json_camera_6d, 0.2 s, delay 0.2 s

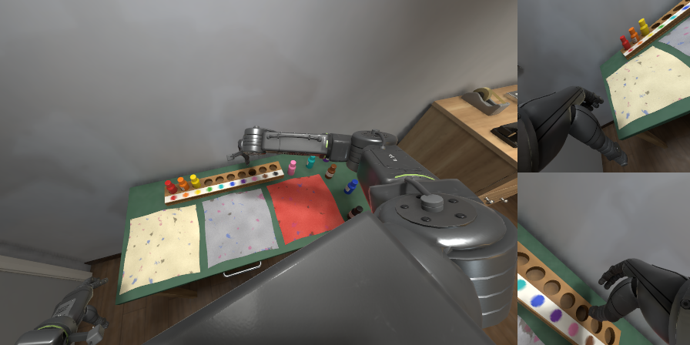R -53 -58 730, 0 57 82, -32 -78 54, 39, tips 12 14 105, 20 65 106, 5 65 105, -8 34 55, -18 33 50. L -383 319 463, 0 57 82, 47 72 -51, 81, tips 13 10 103, 18 -89 104, 3 -90 105, -11 -90 102, -24 -88 86. Base. Head -28 55. Camera 1500, 0 -57 -82
{"right": {"position": [-0.053, -0.058, 0.730], "rotation": [-0.947, 0.263, -0.184, -0.321, -0.775, 0.544], "gripper": 0.039, "thumb": [0.012, 0.014, 0.105], "index": [0.020, 0.065, 0.106], "middle": [0.005, 0.065, 0.105], "ring": [-0.008, 0.034, 0.055], "little": [-0.018, 0.033, 0.050]}, "left": {"position": [-0.383, 0.319, 0.463], "rotation": [0.883, -0.386, 0.268, 0.470, 0.723, -0.507], "gripper": 0.081, "thumb": [0.013, 0.010, 0.103], "index": [0.018, -0.089, 0.104], "middle": [0.003, -0.090, 0.105], "ring": [-0.011, -0.090, 0.102], "little": [-0.024, -0.088, 0.086]}, "base": [0.000, 0.000, 0.000], "head": [-0.490, 0.958]}

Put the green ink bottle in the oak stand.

{"right": {"position": [0.054, -0.082, 0.746], "rotation": [-0.978, 0.171, -0.122, -0.210, -0.800, 0.562], "gripper": 0.039, "thumb": [0.012, 0.013, 0.105], "index": [0.020, 0.065, 0.106], "middle": [0.005, 0.066, 0.105], "ring": [-0.008, 0.034, 0.055], "little": [-0.018, 0.033, 0.051]}, "left": {"position": [-0.383, 0.319, 0.463], "rotation": [0.883, -0.385, 0.269, 0.470, 0.723, -0.507], "gripper": 0.081, "thumb": [0.013, 0.010, 0.103], "index": [0.018, -0.089, 0.104], "middle": [0.003, -0.090, 0.105], "ring": [-0.011, -0.090, 0.102], "little": [-0.024, -0.088, 0.086]}, "base": [0.000, 0.000, 0.000], "head": [-0.491, 0.958]}
